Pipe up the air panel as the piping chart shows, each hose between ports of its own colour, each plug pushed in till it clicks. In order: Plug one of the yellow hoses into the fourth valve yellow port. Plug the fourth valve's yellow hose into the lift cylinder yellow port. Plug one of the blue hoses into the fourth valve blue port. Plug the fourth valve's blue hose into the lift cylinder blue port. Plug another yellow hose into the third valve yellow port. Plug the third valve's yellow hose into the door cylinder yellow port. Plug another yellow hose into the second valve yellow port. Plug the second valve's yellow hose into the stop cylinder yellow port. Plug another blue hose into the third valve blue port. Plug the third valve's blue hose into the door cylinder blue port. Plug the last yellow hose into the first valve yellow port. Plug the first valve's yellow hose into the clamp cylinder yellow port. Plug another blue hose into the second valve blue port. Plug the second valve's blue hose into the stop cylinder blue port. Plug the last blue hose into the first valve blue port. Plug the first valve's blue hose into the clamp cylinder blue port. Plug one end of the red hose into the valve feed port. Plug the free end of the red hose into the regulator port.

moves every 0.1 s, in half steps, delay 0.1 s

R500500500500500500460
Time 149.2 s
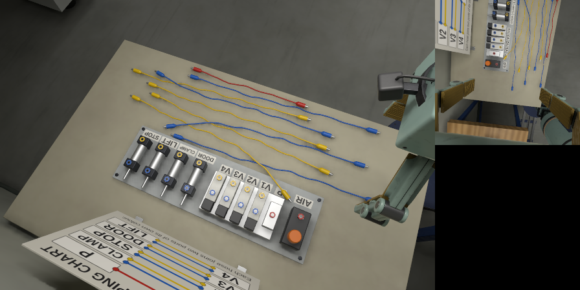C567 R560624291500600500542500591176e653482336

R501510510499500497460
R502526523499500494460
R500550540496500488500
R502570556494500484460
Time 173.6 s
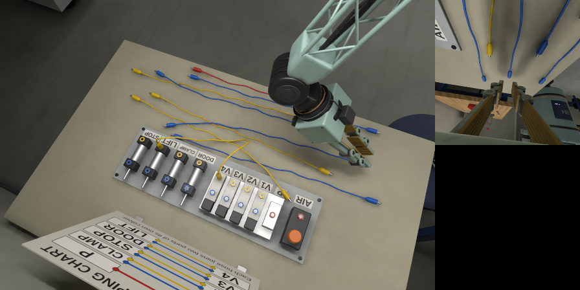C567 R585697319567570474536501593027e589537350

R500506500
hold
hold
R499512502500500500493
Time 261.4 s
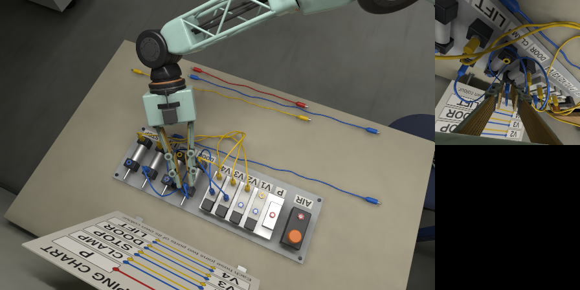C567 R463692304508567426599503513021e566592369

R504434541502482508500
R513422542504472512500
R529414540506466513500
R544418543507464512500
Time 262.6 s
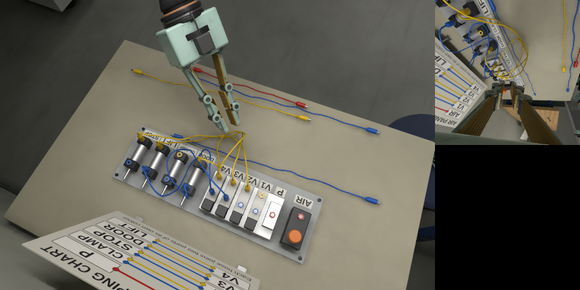C567 R499658334536573442578510562021e580552378

R600518548505472492500
R599526550507472493500
R596536547507472493500
R593544544505470492500
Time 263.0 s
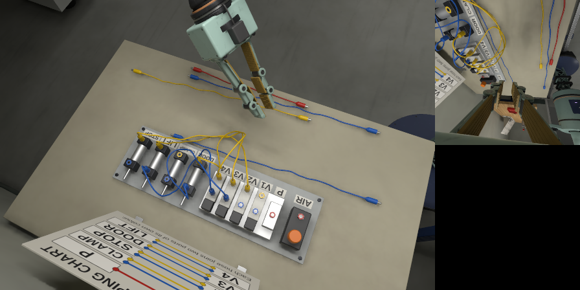C567 R520663344547573451567507574027e584543380

R588558540505470492500
R582566539505470492500
R574576533504470493500
R565586528504470493500
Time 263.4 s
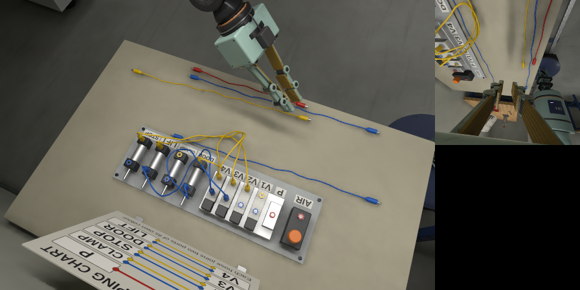C567 R536673352557572461554504584027e584543380

R551596521504474493500
R532596513505480496500
R519576507504486498500
R509546504504490500500
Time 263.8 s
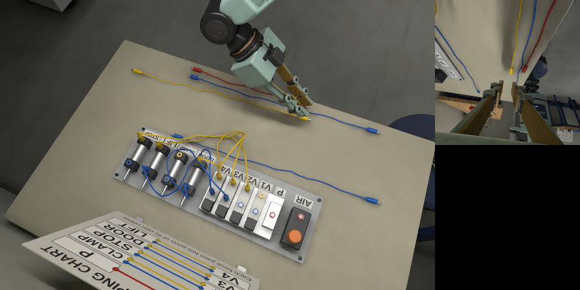C567 R548695357566570472538501593027e578556377

R502520501
hold
hold
hold
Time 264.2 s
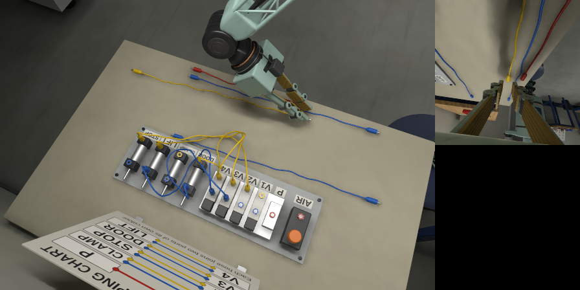C567 R548699357567570475535500594027e577557376

R500514500500500500493
R503526499500498500500
R501528498
R500518500
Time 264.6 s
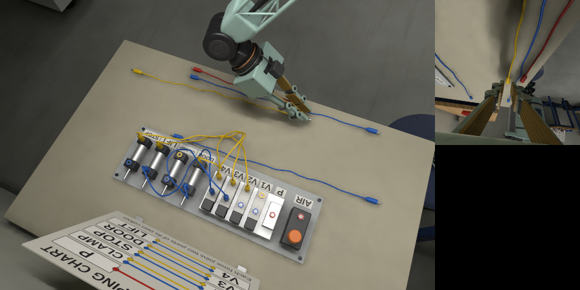C567 R549702357567570476534500594020e576560375

R499512502
hold
hold
R498502499499500502480
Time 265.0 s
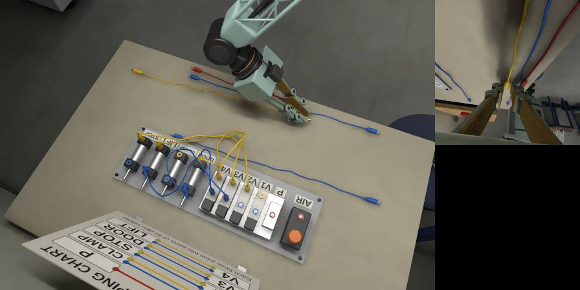C567 R549704357567570476534500594020e575561375

hold
hold
hold
hold
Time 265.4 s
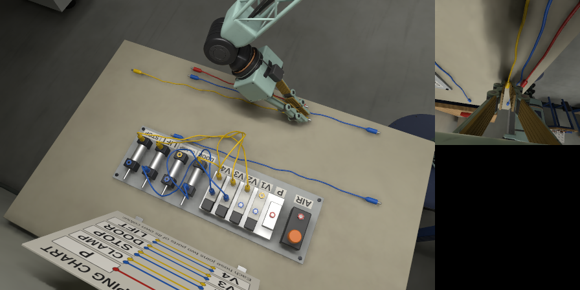C567 R548704357567571476534500594013e575561376

hold
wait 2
R499478497504502505500
R498456492508502510500
R495436482518500516500
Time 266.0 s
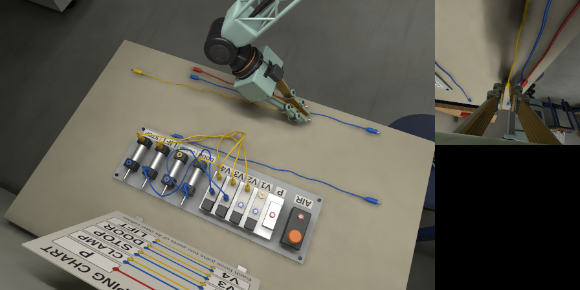C567 R548703357566571476534500594012e576559375

R488434471526498519500
R486436462532496521500
R484446459531496522500
R482454455531496522500
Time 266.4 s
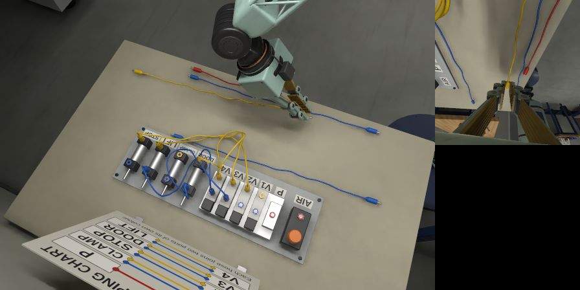C567 R546690352556582488535489593012e586540365

R480458454530496524500
R479460448529496526500
R478462445527496529500
R474466440524496530500
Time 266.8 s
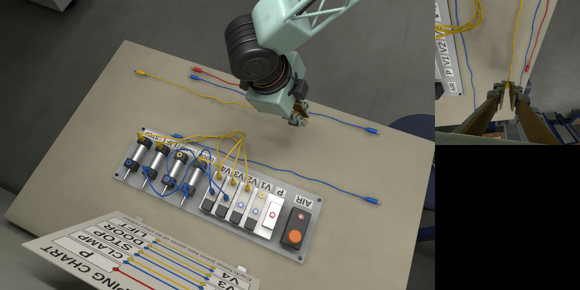C567 R542681342541591508536476590012e596527350

R474468438523498531500
R471470434520498532500
R472472432519496534500
R471476431516496534500
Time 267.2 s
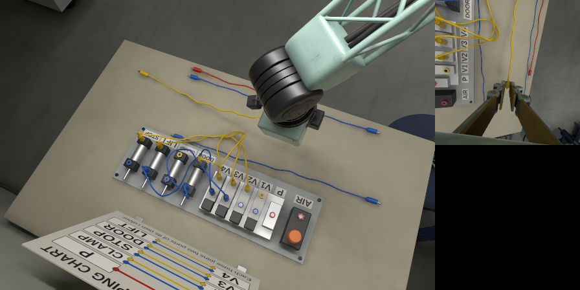C567 R536674329520595524541470586012e607518335

R470480433515496536500
R471484434512494536500
R471488434511494538500
R472492437511492538500
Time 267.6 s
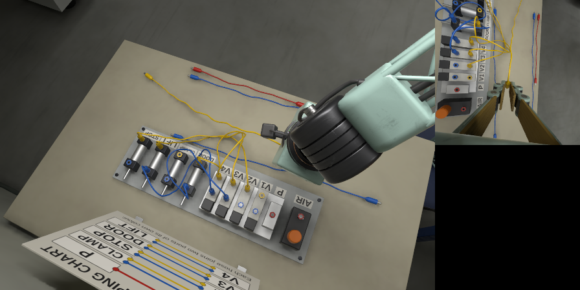C567 R529669313493593535547472584012e618513319

R474498438509490537500
R476502442507490538500
R477506447504488538500
R480514456501488536500
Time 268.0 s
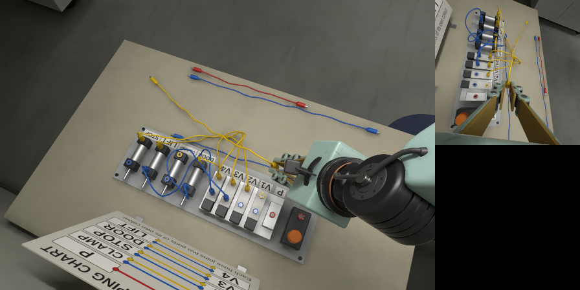C567 R524668301470587540548478585012e623513311

R484520461497486534500
R488530471492486531500
R491536480490488527500
R495550490491492521500
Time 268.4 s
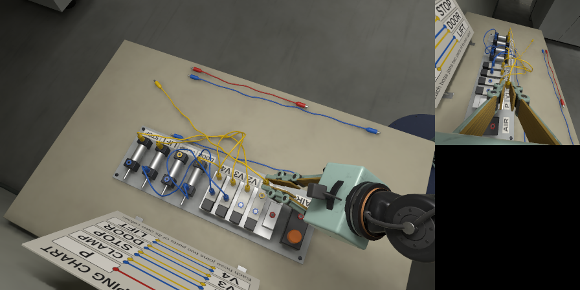C567 R520672293447577535545490589012e626514304

R499560494492494516500
R499554497496494509500
R503540499501496506500
R502522501
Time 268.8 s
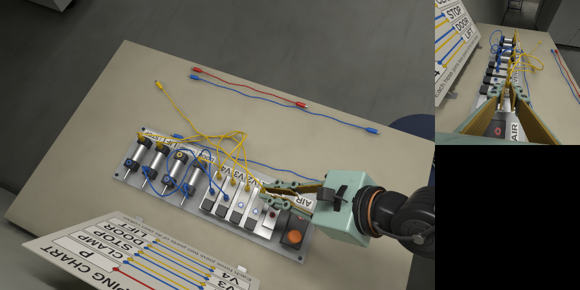C567 R520684291436571528540500591012e622521299

hold
hold
hold
R499506502
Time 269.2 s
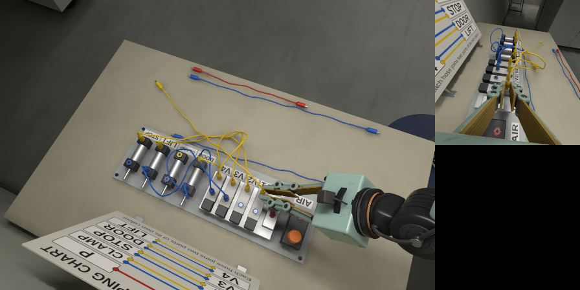C567 R520686291435571529540500591012e621522299

R499510502
R499514502
R501512503
R500514500
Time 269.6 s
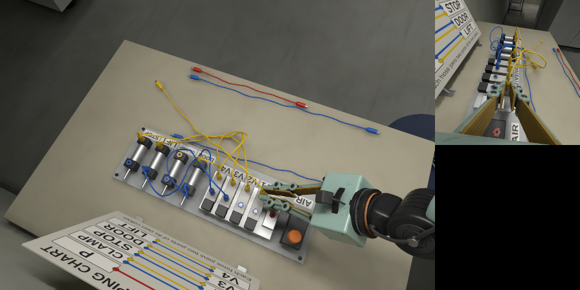C567 R520687291436571529541500591012e620523298

R502516501
R500522500
R500524500
R500526500
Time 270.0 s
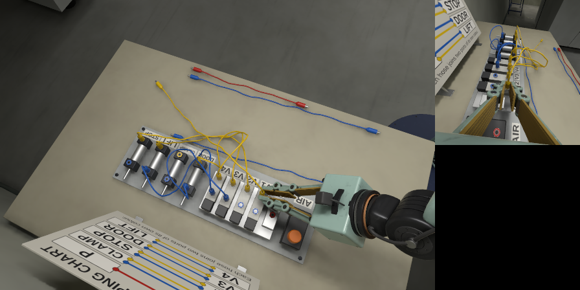C567 R520690291434570529541500591012e619526297

R502530501
hold
hold
R499520502
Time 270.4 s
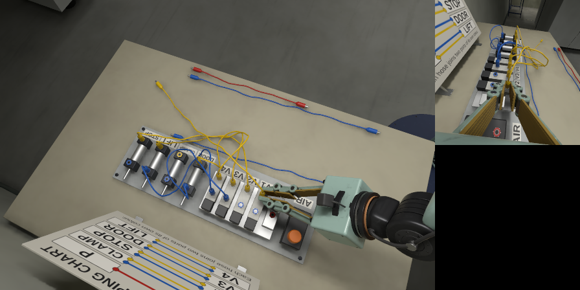C567 R520691291433569529541500591012e618527296

hold
R499518502
R499510502
R499502502499500494510
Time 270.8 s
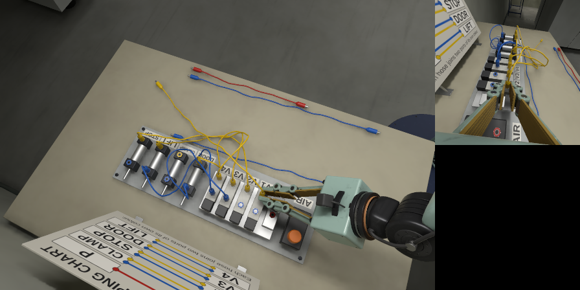C567 R520691291434569529541500591012e618527296

R499500502498500496508
hold
hold
hold
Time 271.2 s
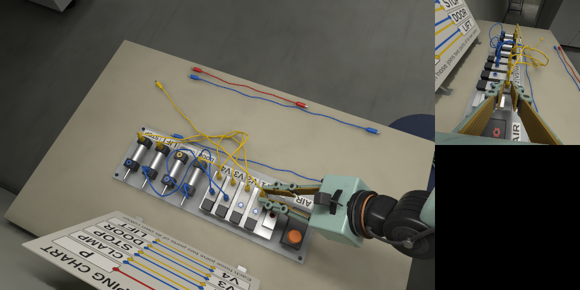C567 R520691291435571529541500591021e618526297

hold
R510480495498502499500
R522458492498504499500
R520426499498510496500
R506410513500516493500
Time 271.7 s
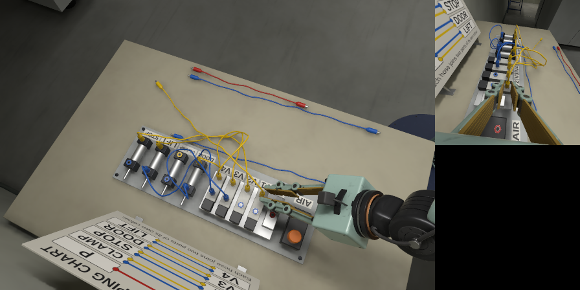C567 R522687290436571529542501591021e621522298

R483408534498518492500
R463420550497516493500
R443438566498514496500
R436450573499512497500
